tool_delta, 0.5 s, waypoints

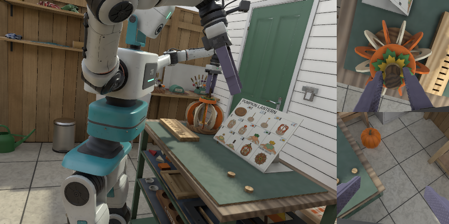R 196 58 640, 47 87 -17, -32 0 -95, 128. L 300 189 1514, 0 100 0, -69 0 -73, 40. Base. Camera 459, 4 24 97, 99 -16 0

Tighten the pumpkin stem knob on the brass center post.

R500500500 L501500500500500366500 B500500500
